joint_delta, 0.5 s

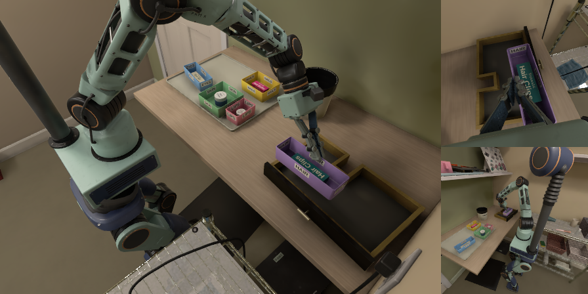R joints 60 36 37 104 108 -57 110, 418 -420 133, -9 -58 -81, -100 6 6, 2. Torso joints 364. Base. Camera -81 -650 712, 41 54 -73, 75 -65 -7

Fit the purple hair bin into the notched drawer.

R501523502483492480524498 B500500500
